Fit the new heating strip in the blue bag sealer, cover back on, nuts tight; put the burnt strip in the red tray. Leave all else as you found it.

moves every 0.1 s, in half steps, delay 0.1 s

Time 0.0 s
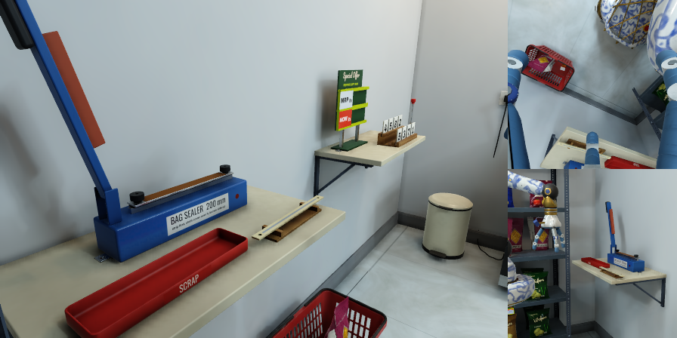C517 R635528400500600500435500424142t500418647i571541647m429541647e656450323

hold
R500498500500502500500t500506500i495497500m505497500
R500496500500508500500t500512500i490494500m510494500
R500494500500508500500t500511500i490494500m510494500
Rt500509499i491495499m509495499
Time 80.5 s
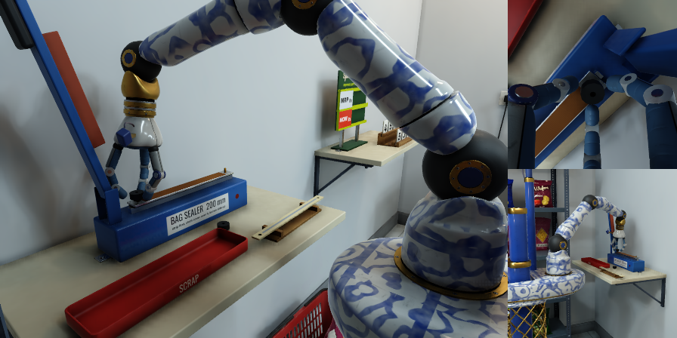C517 R437556410489599488419498559037t500474646i523513647m477513647e517473391

hold
hold
Rt500502500i497498500m503499500
R500500500500498500500t500508500i495497500m508496500
Rt500509500m505498500
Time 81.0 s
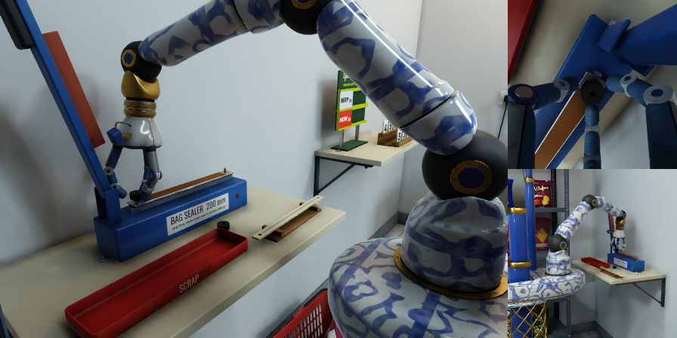C517 R437556410489599488421499561035t500475646i522513647m478513647e517473391

R500500500500498500500t500504500i495497500m505497500
R500498500500496500500t500499500i495497500m504497500
Rt500503499i496498498m504497498
R502500501500498500500t500511496i489493494m511494494
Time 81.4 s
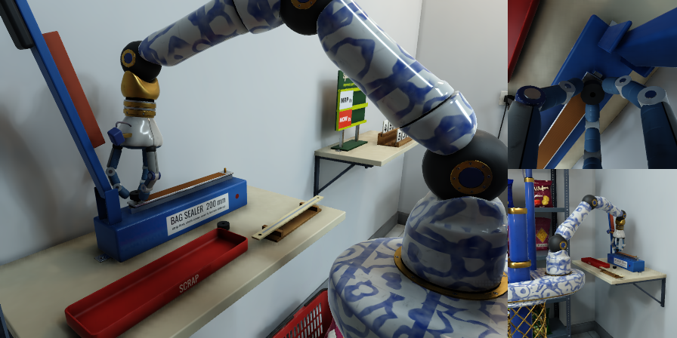C517 R436556410489599488420499559025t500479647i518510647m483510647e517473391

R502500501501488503500t500517492i482490489m518490489
R502500501505452507500t500512495i487492493m513493493
R500498500508414511500i487491493
R500498500512394512500t500511495i487490492m513492493
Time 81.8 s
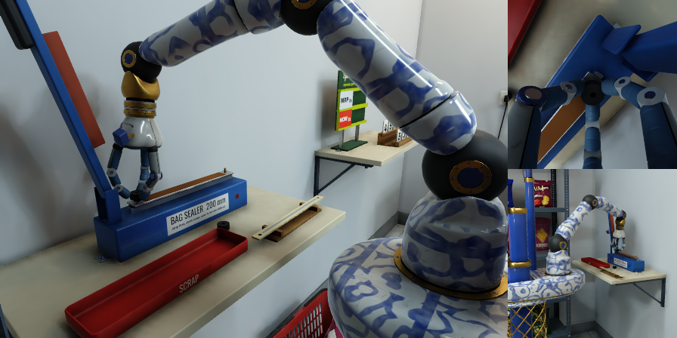C517 R437556410489599488408495538022t500482646i517511646m485510646e518473393

R502498501511390514500t500513494i485488491m515490491
R502498501511390514500t500514493i483487489m517489490
R501498503511390514500t500515493i482486488m518488488
R499498502511390514500
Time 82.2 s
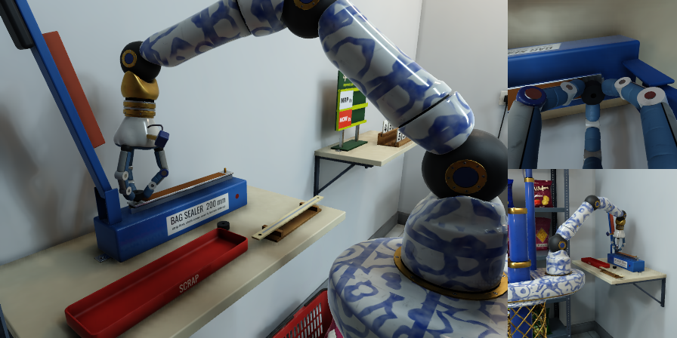C517 R437556410490599488411486457021t500483645i516511646m484510646e519475398

R501498503511392514500t500514494i483485489m519488488
R502498501511392514500
R502498501511392514500
R501498503511392514500
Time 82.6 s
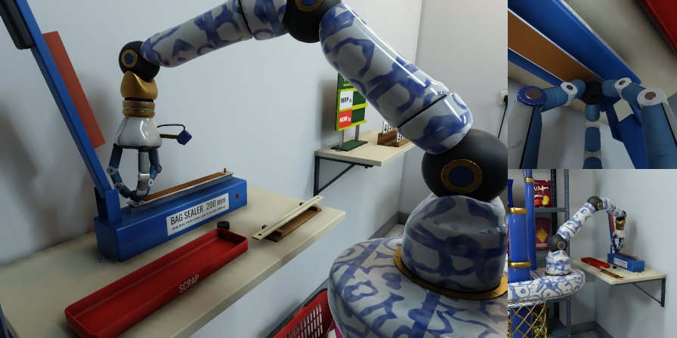C517 R437556410491599488472486405021t500483645i515512646m483510647e520476403

R501498503511390514500i485484490m521488487
R501498503510390516500
R501498503508392515500
R501498503511392514500i487484491
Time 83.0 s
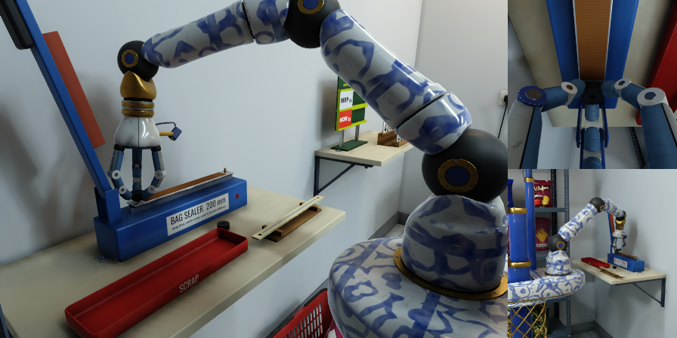C517 R437556410491599489552495415021t500482646i514511645m483509647e521478407

R501498503511398514500
R501498503505436509500t500515492i489485492m522489486
R501498503500476504500
hold
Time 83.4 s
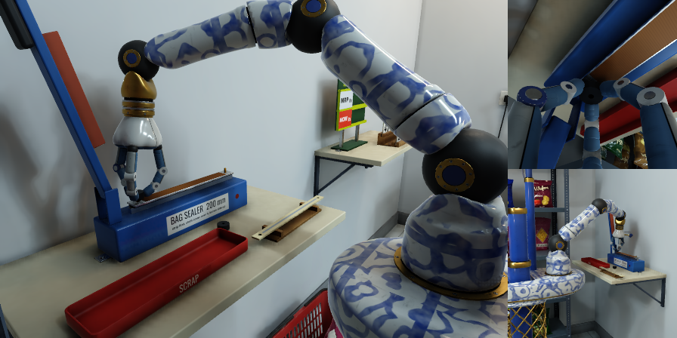C517 R437556410491599489591504459021t500481646i514510644m483509647e522480410

hold
Rt500513494i491491495m516492490
R501498503500504500500t500504498i497496498m506497497
R501498503500506500500t500499500i501500500m499500500
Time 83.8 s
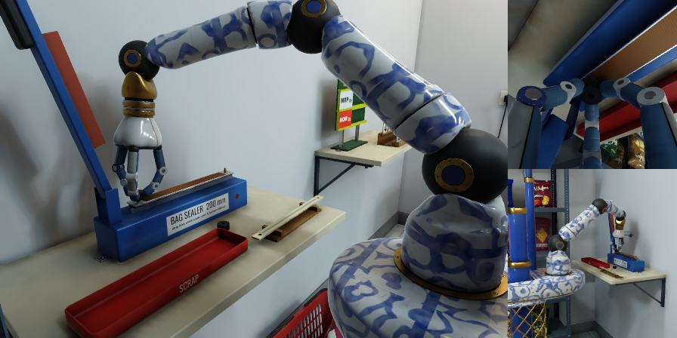C517 R437556410491599489591504459022t500481646i514510644m483509647e522479410

R499500502498512499500t500499500i501500500m499500500
R499500502494544495500t500498500i502501501m499500500
R500500500491580491500t500498500i502501500m499500499
R500500500490596489500t500494500i505503501m495502499
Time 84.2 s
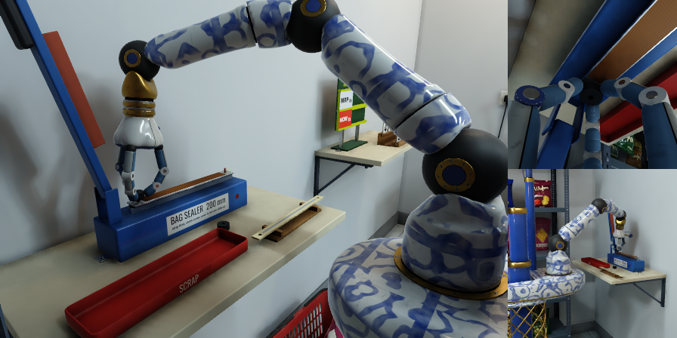C517 R437556410490599489573499432027t500478647i516511645m480512648e522478408

R500500500490598489500i506502501
R500500500490598489500
R501498498490598489500i503501501m499501500
R500498500490598489500i502501501
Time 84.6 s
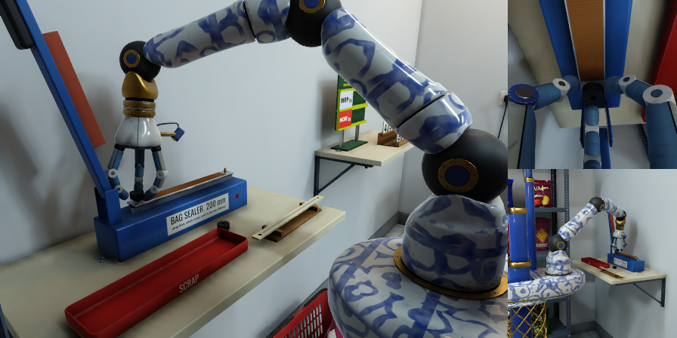C517 R437556410490599488508489401037t500473647i522513646m476513647e521476404

R498500499488596488500
R500500500489596486500
R500500500491596487500
R501498498490598489500
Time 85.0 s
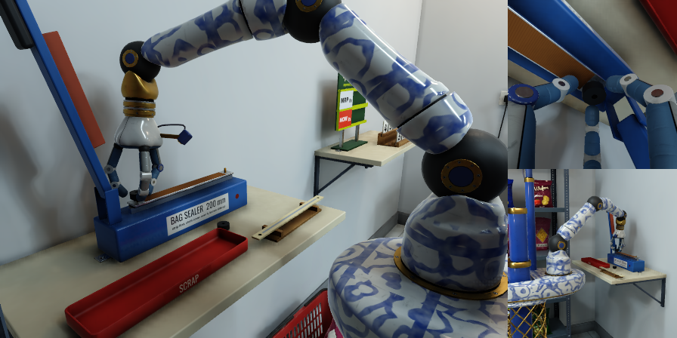C517 R437556410490599488432484429037t500473647i523513646m476513647e520475400

R501498498490598489500
R500500500491598487500
R500500500491598487500
R500500500490596489500
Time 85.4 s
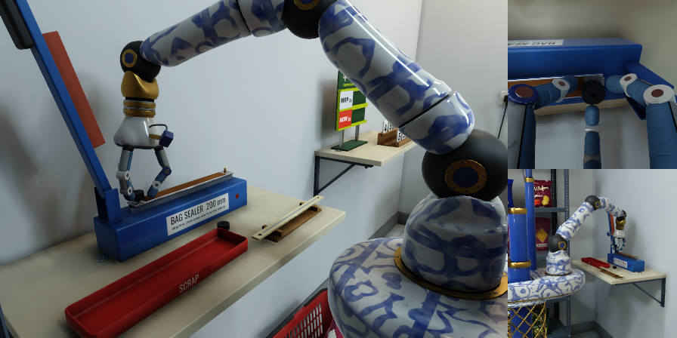C517 R437556410490599488402488486038t500473647i523513646m476513647e519474396

R500500500490596489500
R500500500490596489500
R500500500490592489500
R502500501495556493500
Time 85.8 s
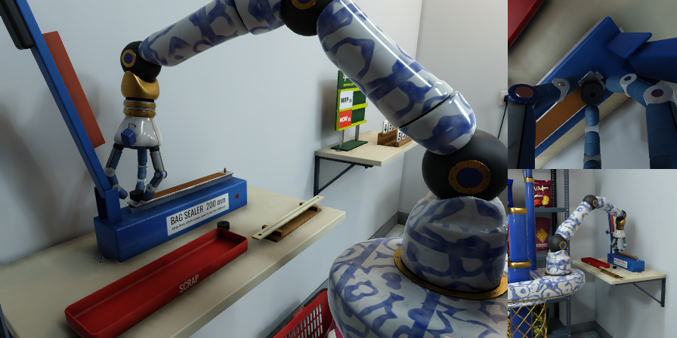C517 R437556410489599487419499559037t500473647i523513646m476513647e518473392

R500500500499520497500
hold
hold
Rt500503500i498499500m503499500
R502498501500498500500t500505500i493496500m508496500
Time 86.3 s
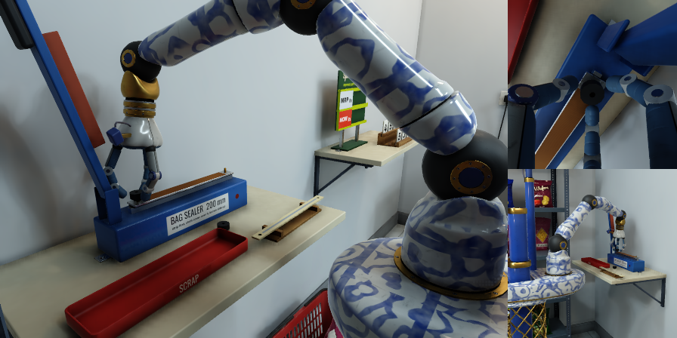C517 R437556410489599488421499561037t500474647i522513646m477513647e517473391

R502498501500496500500t500505500i492495500m509495500
Rt500505500i496498500m505497500
R500500500500498500500t500505500i501500500m504498500
R501500498500498500500t500501500i498499499m502498499
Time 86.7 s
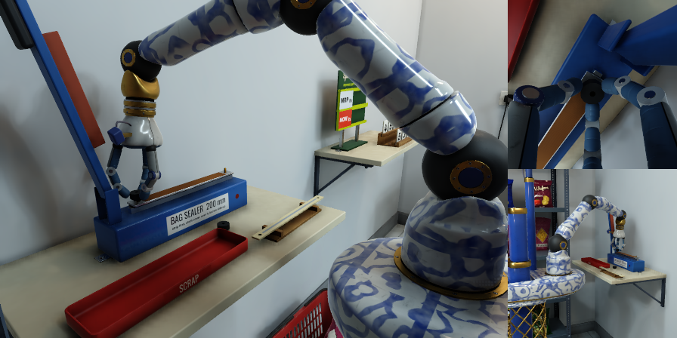C517 R437555410489599488420499560025t500480647i518511647m483510647e517473391

R501500498500496500500t500506497i489494495m510494495
R500500500501490503500t500510495i483490492m516491491
R500500500504458506500t500510495m516491491
R500498500506424510500
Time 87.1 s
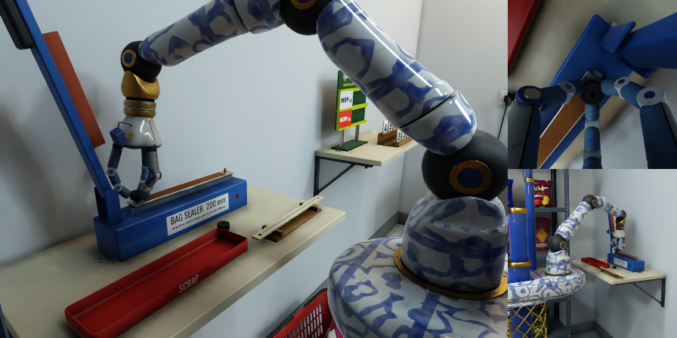C517 R437556410489599488412496547022t500481646i516511646m484509647e518473392

R502498501510410511500t500510495i485490492m517491491
R502496501510408511500t500512495i484488491m519491490
R502494501510406511500t500513494i482487489m521490488
R502494501510404511500t500513494i482485488m522489487
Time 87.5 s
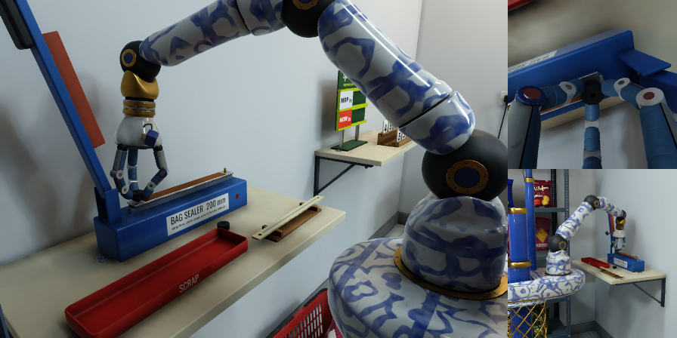C517 R436556410490599488405487471021t500482645i515511646m484509647e519474396

R502494501509404513500
R502494501509406513500
R502494501509406513500
R502494501510406511500
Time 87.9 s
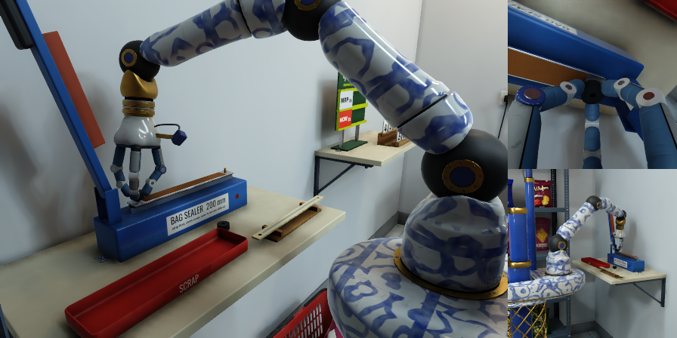C517 R437555410491599487441484421021t500482645i515511646m483509647e520475400

R502494501509404513500
R501492503509406513500m523489486
R501494503509406513500
R499498502510414511500
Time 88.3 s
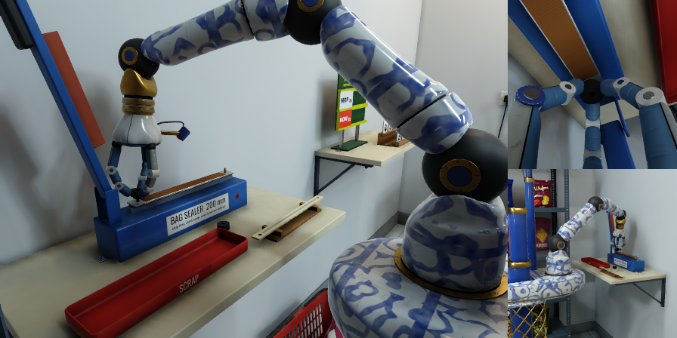C517 R437555410491599488509489401021t500481646i516509646m486509646e521476404

R501496503505446507500t500515493m519489488
hold
R499496502
R500498500500500500500
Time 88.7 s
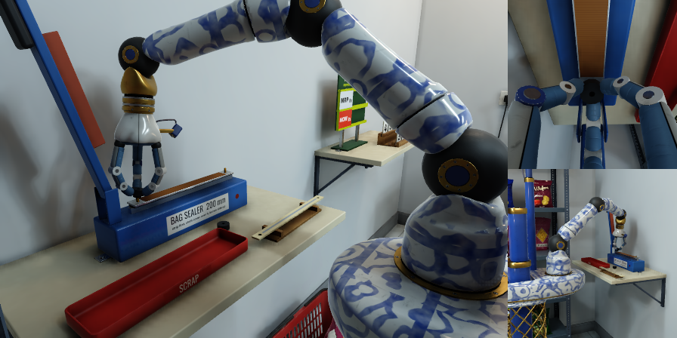C517 R437554410491599488533492406021t500481646i516509646m486510646e521477405

hold
R499498502
hold
R502498501i481488489m518488489
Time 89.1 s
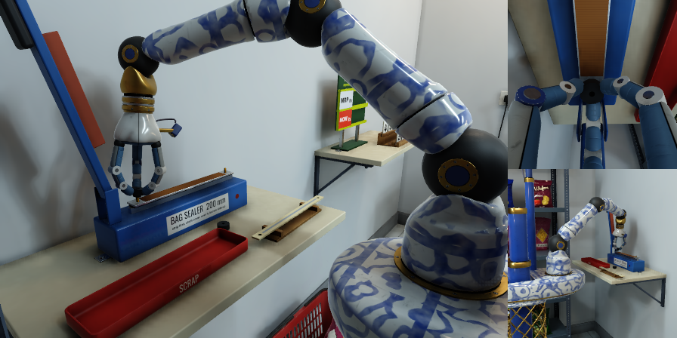C517 R437554410491599488533492406021t500481646i516509646m486509646e521477405

R508486502500504500500
R518474500500508500500
R540482481499522497500
R556496462499538493500
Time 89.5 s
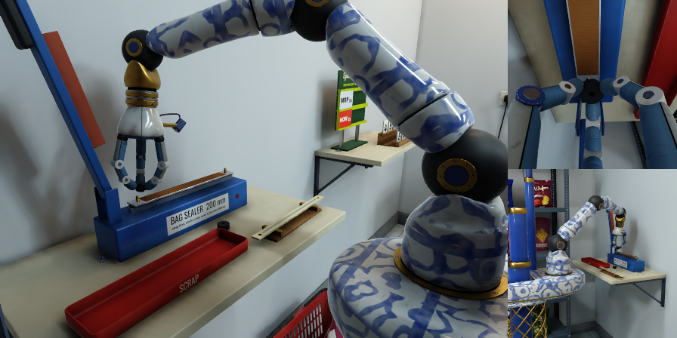C517 R441551409491599489525491404021t500480646i516509646m486509646e526472404

R546508442501552489500
R523518429502560487500
R500524422502564487500
R485526424503566488500
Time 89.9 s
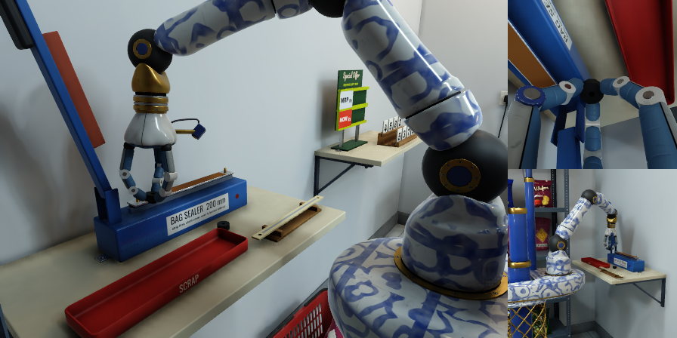C517 R447555392495600493476492403021t500480646i516509646m486509646e528466394

R477532427503566490500
R470536432502566492500
R469538445503566493500t500516492m517488489
R469540458503568493500
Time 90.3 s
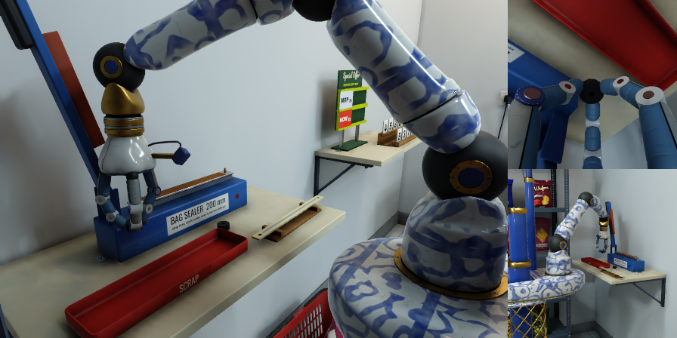C517 R441562380498600497437497423021t500480646i516509646m486509646e518470385

R472544475504568495500
R473548491504566497500
R481550502503548499500
R490554506500530500500
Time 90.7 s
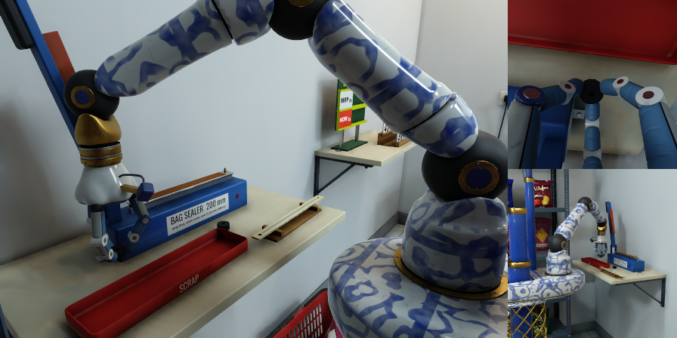C517 R436572378501600500409501458021t500480646i516509646m485508646e510477380

R496544505
R499532502499504502500
R502516501
hold
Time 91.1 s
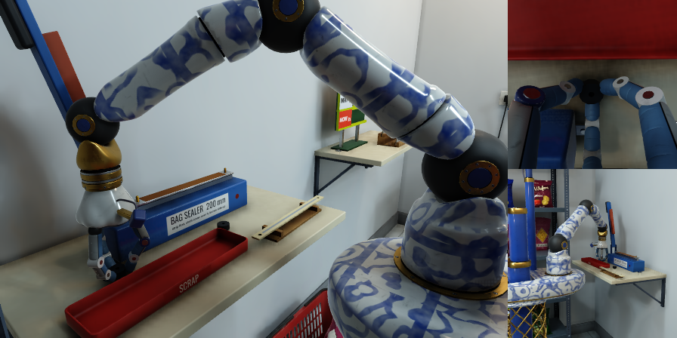C517 R435579378500600499407500464020t500480646i515509646m485508646e508480381

Ri483488490
hold
Rt500512495i487490493m513491493
Rt500504498i495497498m505497498
Rt500499500i500501500m499500500
